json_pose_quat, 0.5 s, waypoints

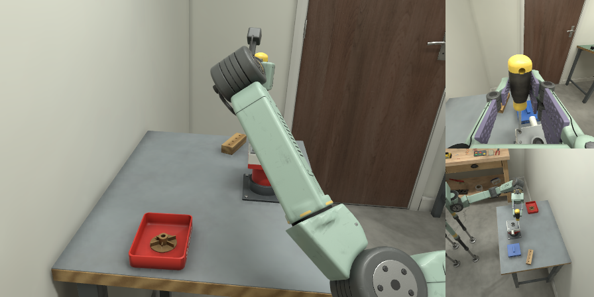R 674 -425 281, -32 -92 -22, -94 33 -1, 32. Base. Camera 835 363 473, -10 -90 -43, -100 9 4
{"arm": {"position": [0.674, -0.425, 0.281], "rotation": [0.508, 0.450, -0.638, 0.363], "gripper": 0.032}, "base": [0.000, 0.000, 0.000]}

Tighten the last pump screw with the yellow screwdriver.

{"arm": {"position": [0.677, -0.428, 0.275], "rotation": [0.566, 0.318, -0.714, 0.261], "gripper": 0.000}}
